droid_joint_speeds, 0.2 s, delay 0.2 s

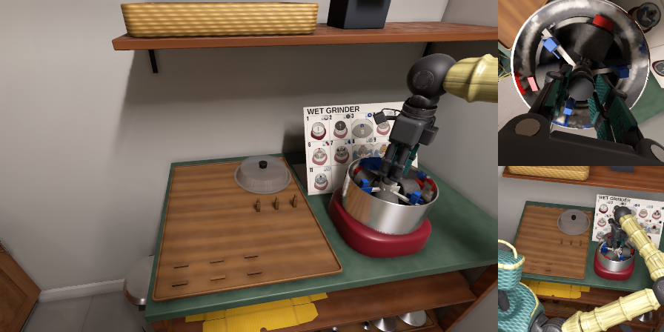R joints 135 50 52 105 -64 -82 -3, 705 -290 205, 0 0 -100, 74 -68 1, 37. Torso joints 560. Base. Head 8 34. Camera 138 11 567, 82 11 -56, 14 -99 0

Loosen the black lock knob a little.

[0.00, 0.00, 0.00, 0.00, 0.00, 0.00, 0.00, 0.57, 0.000, 0.000, 0.000, 0.00, 0.00, 0.00]
